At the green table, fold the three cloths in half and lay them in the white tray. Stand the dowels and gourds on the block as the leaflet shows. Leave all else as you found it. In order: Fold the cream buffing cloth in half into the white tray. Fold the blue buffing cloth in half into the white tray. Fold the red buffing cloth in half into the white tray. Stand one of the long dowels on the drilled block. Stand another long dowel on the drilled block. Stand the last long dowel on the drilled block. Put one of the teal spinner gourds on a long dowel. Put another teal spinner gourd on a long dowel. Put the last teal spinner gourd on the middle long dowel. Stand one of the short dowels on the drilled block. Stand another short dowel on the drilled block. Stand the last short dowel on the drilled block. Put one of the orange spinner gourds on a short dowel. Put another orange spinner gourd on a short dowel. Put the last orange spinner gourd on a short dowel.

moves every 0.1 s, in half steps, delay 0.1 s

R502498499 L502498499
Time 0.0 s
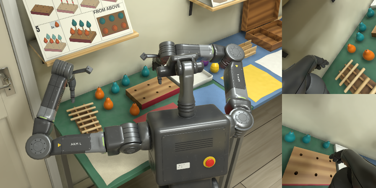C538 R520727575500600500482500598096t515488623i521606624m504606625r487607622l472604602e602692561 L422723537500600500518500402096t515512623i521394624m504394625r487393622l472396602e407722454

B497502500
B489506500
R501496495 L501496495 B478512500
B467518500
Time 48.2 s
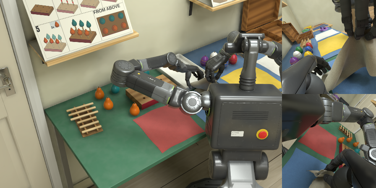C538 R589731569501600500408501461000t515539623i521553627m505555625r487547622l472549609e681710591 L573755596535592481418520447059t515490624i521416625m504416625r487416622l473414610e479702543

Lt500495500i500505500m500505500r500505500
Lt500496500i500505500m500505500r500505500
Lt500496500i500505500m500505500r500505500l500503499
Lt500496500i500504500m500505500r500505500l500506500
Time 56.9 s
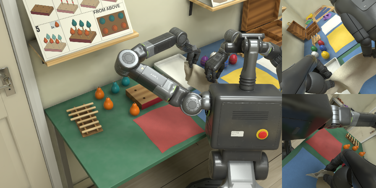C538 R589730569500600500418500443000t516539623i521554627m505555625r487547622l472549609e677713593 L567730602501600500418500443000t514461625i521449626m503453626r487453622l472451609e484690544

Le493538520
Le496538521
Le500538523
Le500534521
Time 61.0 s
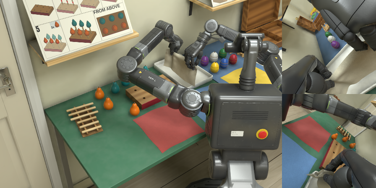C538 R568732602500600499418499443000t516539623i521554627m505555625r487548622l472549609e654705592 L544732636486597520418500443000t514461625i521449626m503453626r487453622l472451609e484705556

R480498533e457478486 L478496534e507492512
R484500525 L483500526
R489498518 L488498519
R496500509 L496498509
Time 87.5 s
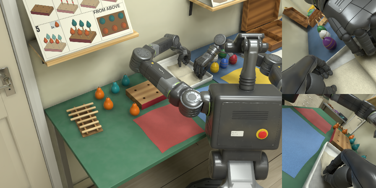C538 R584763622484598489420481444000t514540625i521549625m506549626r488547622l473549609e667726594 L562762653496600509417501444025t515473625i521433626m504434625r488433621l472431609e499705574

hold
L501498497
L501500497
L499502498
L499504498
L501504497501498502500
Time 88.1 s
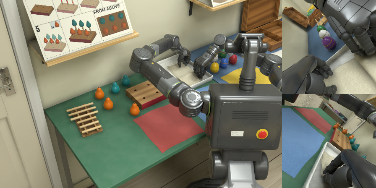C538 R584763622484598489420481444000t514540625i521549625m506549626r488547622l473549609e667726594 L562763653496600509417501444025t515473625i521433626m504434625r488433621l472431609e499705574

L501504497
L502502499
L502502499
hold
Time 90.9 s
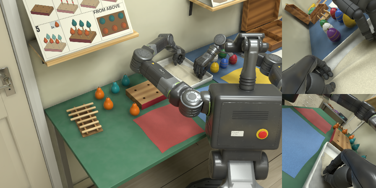C538 R584763622484598489420481444000t514540625i521549625m506549626r488547621l473549609e667726594 L555764659495599509417501444013t515466624i521439625m504438625r488442621l472440609e500706575

Rt505535481i497481490m499490494r500502500l499501500 L501498497r500501500
Rt503518492i499498499m499501498r499509501l499505500 L501496497
Rt501496498i499511500m499512500r500515501l499514501 L501494497
Rt501487500i499516500m500517501r500519501l500516500 L503492498t500501501
Rt501484500i499515499m500516500r501512500l500511500 L503490498
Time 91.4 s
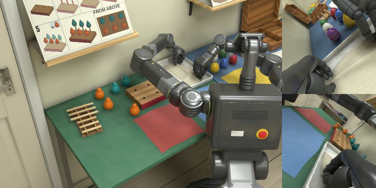C538 R584763622484598489420481444000t514541624i521553626m504553625r487555622l472554610e667726594 L555764659495599509417501444014t515467624i521438625m504438625r488443621l472441609e500706575

Rt500487501m500509499r500506499l501506499 L503490498t500504501i500497501m500496500r500491500l500491500
Rt500496501i500503500m500502500l501504500 L501492497t500504500i500496500m500495500l501491500
Rm500499500 L501492497t500504500i500496500r500492500l500491500
Rl500502500 Li500498500l500496500
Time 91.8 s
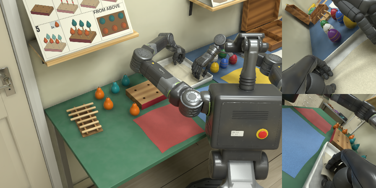C538 R584763622484598489420481444027t515526624i520568625m504568625r488567622l472567609e667726594 L555763659495599509417501444020t515471625i521436625m504435625r488436621l472435609e500706575

Rt500501500
hold
hold
R505494501 L503490498
R510488506 L503484498
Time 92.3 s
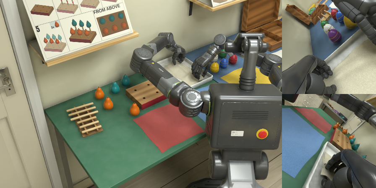C538 R584763623484598489420481444025t515527625i521567625m504567625r487567621l472569609e667726594 L555762659495599509417501444024t515473624i521434625m504433625r488433621l472431609e500706575

R513478506501500502500 L504474495500498500500
R512474505 L504470495
R513470502 L505468493
R511468498 L507470492501500502500
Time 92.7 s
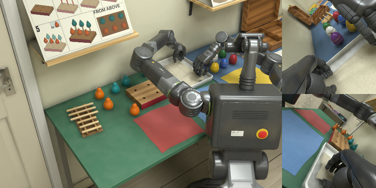C538 R586759624483598489420480444025t515527625i521567625m504567625r487567621l472569609e668724594 L555757659495599509418501443024t515473624i521434625m504433625r488433621l472431609e500704574

R508466493501502497500 L506470487503500505500
R506468487503500494500 L507470484506500506500
R506470483505500493500 L505474481506500503500
R505472481507500492500e508470498 L507476480505500504500
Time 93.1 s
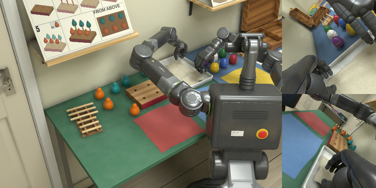C538 R588753623486599491419483444025t515527625i521567625m504567625r487567621l472569609e669721594 L556752657493599512418501443024t515473624i521434625m504433625r488433621l472431609e500700573

R503474477507500492500 L508476477505500504500
R503476473507500492500 L508478474505500504500
R504480470505500493500 L507480473505500504500
R502480471505500493500 L507482473505500504500
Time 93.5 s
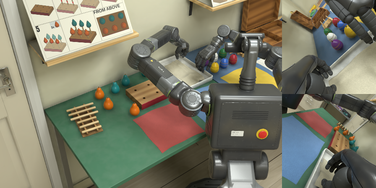C538 R588748619492600495418491443025t515527625i521567625m504567625r487567621l472569609e671715593 L557748652490598515418500443024t515473624i521434625m504433625r488433621l472431609e497697569

R501484469503500494500 L509484472505500504500
R500486468503500494500 L507484473504500502500
R502488467504500495500 L509486472504500502500
R500488468504500495500 L509488472504500502500
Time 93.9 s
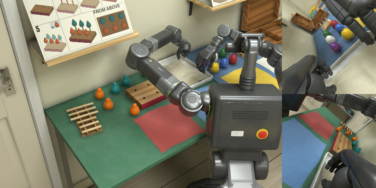C538 R588745613497600498418496443025t515527625i521567625m504567625r487567621l472569609e673712593 L559745647488598518418500443024t515473624i521434625m504433625r488433621l472431609e495694566

R501490474502500496500 L507490475502500503500
R501494481502500496500e501486497 L503492482
R501496490 L503496489501500502500
hold
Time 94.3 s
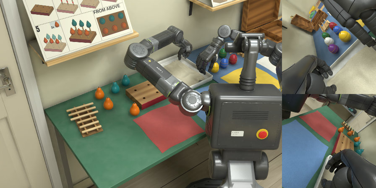C538 R588744608500600500418500443025t515527625i521567625m504567625r487567621l472569609e675709592 L559744643486597520418500443024t515473624i521434625m504433625r488433621l472431609e494692563

hold
hold
hold
R503498485t500498500i500502500m500502500r500503500l500503500 L506496487499500498500t500503500i500498500m500498500r500497500l500498500
R506498471t500492500i500508500m500508500r500508500l500509500 L510496473496500498500t500508500i500492500m500492500r500492500l500492500
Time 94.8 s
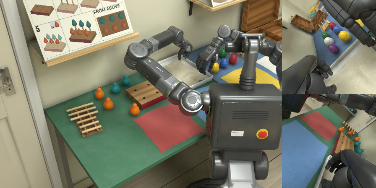C538 R588744608500600500418500443025t515527625i521567625m504567625r487567621l472569609e675708592 L560744643486597520418500443024t515473624i521434625m504433625r488433621l472431609e494692563

R510498457t500487500i500513500m500513500r500512500l500514500 L514496460496502498500t500513500i500487500m500487500r500488500l500487500
R511498447500502500500t500483500i500517500m500517500r500513500l500516500 L518498451495502496500t500517500i500483500m500483500r500486501l500483500
R513498442t500482500i500518500m500518500r500516501l500516499 L520500447493502495500t500518500i500482500m500482500r500484501l501486499
R514498444t500486500i500513500m500513500r500515500l500511498e527494494 L520500447493502495500t500514500i500486500m500487500r500485500l501490499
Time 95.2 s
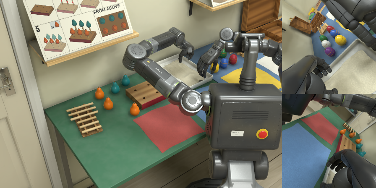C538 R589744601500600500417500444049t515515625i521579626m504579625r487578622l472582610e679709592 L562743636488598518417500444048t515484625i521421626m504421625r488422622l472418609e492692560

R514500444498502501500e528492493 L520500447493502495500
R514502444m500503500l500503499e530494492 L520498447493500495500
R514500444 L520498447493502495500r500499500l500498499
R514500444 L520500447493502495500
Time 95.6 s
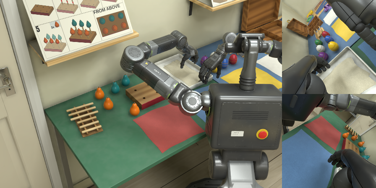C538 R592744589500600500417499445075t515502625i521592626m504592625r487593622l472594608e685707590 L566744625492599513417500444075t515498625i521408626m504408625r488407622l473408608e490692557

R514502444500502500500 L520502447493502495500
R515502445 L520502447493502495500
R516502444499502503500e520492491 L520502447493502495500
R516504444 L520502447493502495500
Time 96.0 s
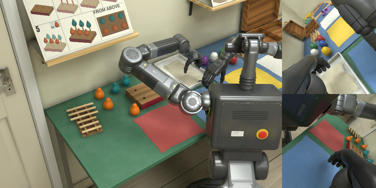C538 R594745578500600500416500445076t515501625i521592626m504592625r487593622l472594607e690706589 L570745614496600508416501445076t515498625i521407626m504408625r488407622l473409609e488692554

R518504443500502500500 L523504448493502495500
R519506445 L521506449493502495500
R519508445 L521508449493502495500
R517510446498502501500 L521510449
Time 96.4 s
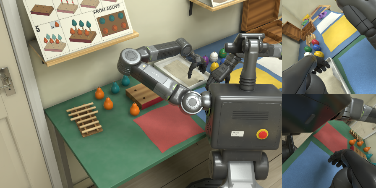C538 R598746567499600500416499446076t515501625i521592626m504592625r487593622l472594607e694704587 L574746603499600503415501447076t515498625i521407626m504408625r488407622l473409609e486693551

R518516448e516492491 L521516449
R519522452 L519522452499500498500
R517530458 L517530458
R516538463 L516536463
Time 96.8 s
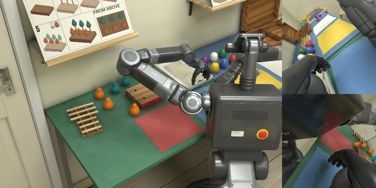C538 R601749556499600500415499447076t515501625i521592626m504592625r487593622l472594607e697703585 L578749593501600501415501447076t515498625i521407626m504408625r488407622l473409609e485692550

R511546475 L511544475
R507548484 L508548486
R503540494 L503542494e503518517
R501528497 L502528496
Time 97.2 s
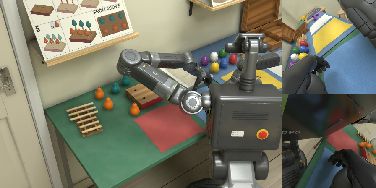C538 R603759551499600499415499447076t515501625i521592626m504592625r487593622l472594607e698707585 L580759588501600500415501447076t515498625i521407626m504408625r488407622l473409609e486693552

R501514497 L501514497
hold
hold
R502498499
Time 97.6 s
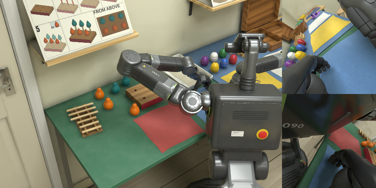C538 R603763551499600499415499447076t515501625i521592626m504592625r487593622l472594607e698709586 L580763588501600500415501447076t515498625i521407626m504408625r488407622l473409609e486695553

hold
R502500499 L502498499
R502502499 L503500501
R502504499 L504502500
R502506499 L504506500501500502500
R502508499 L504508500
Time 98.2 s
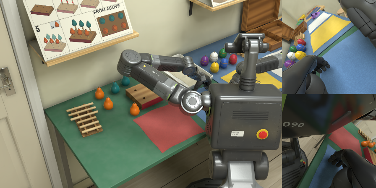C538 R603763551499600499415498447076t515501625i521592626m504592625r487593622l472594607e698709586 L581763588501600500415501447076t515498625i521407626m504408625r488407622l473409609e486695554

R502508499 L504508500
R502508499 L502508499
R501506497 L501506497
R501506497e500496500 L501506497
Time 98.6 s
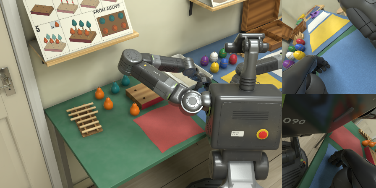C538 R604765551499600499415499447076t515501625i521592626m504592625r487593622l472594607e698711586 L581765588501600501415501447076t515498625i521407626m504408625r488407622l473409609e487695555

R501506497t500503500i500498500m500499500r500495500l500496502e500496500 L502504499
R502506499500498500500t500509500i500495500m500497500r500494500l500495502e498504501 L502504499
Rt501515500i500493500m500496500l500495502 Lm501499500
R502506499t500513500r500497500l501496501
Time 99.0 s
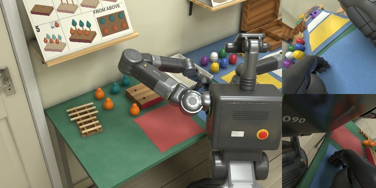C538 R603766551499600500415499447076t515500624i521590625m504592625r487589622l472591608e697709586 L581766588501600501415501447076t515499624i521407626m503409625r488407622l473409609e487696556

Rt500510500i500497500r500497500l501497500 L499504498
Rt500508500m500496500r500497500l500497500 Lm501498500
Rt500510500i500497500m500495500r500497500 Lt500497500i500502500m500503500r500502500l499503501
Rt501523499i500490500m500491500l500498500 Lt500492500i500508500m500509500r500508500l499505501
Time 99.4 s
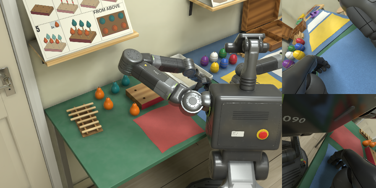C538 R603766551499600500415499447072t515502624i521587625m504591625r487585622l473586609e697710586 L581766589500600501415501447076t515499624i521407626m504409625r488407622l473409609e487696556

Rt502538495i500482499m500487499r500498500 Lt500488500i500511500m500512500r500511500l499504500
Rt503544492i500479498m500486499r500498500l500498500 Lt500487500i500511500m500512500r500511500l500500499
Rt503541489i500478496m500487498r500494500l500494500 Lt500490500i500503500m500501500r500503500l499499498
Rt502524491i500480495m500486498r500489500l500489500 Lt501473498i499511499m500504499r500502500l499500498
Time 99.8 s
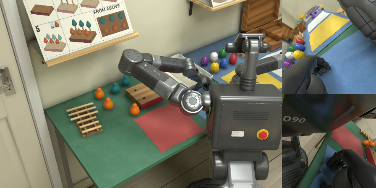C538 R603766551499600500415499447034t516528622i521576625m504579624r487583622l473584609e697710586 L581766589501600501415501447066t515496624i521416626m504416625r488417622l473417611e487696556

Rt500503500i500485497m500489499r500485500l500486500 Lt503459493i499519498m500509499r500502500l499502498
Rt499491506i500495500m500493501r500487500l500488500 Lt503456490i499521497m500511498l500502499
Rt498487507i500499502r500490500l500491500 Lt504460488i500519496m500513498r500507500l500506500
Rt498488505r500493500l500494500 Lt501485495i500514497m500512499r500511500l500511500
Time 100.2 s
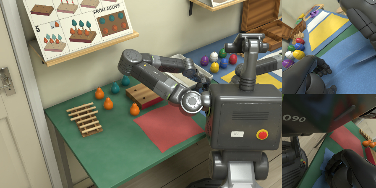C538 R603766551498600499416498447003t517546617i521562623m504566623r487568622l472570610e697710586 L581766588501600501415501447022t516464620i520430624m504424624r488420622l472418609e487696556

R504504500502500499500t499491503i500500501m500497501r500495500l500495500 Lt499503503i500508499r500513500l500513500
Rt499492503r500496500l500496500 Lt498513507i500500501m500505501r500511500l500511500
Rt500492503 Lt498514507i500498502r500508500l500508500
Ri500501501 Lt499511505m500502501r500506500l500505500
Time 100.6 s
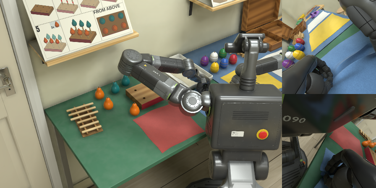C538 R603766551498600499415498447010t516538621i521562624m504565625r487561622l472563610e697710586 L581766589501600501415501447003t517455618i520441623m504434623r488433622l472432609e487696556

Rr500499500l500499500 Lt499510504i500498501l500504500
Rt499492502r500499500 Lm500501501r500503500l500503500
Rm500498500l500499500 Lt499510504
Rr500499500 Li501499501
Rt500492502 Lt500510503r500501500l500501500
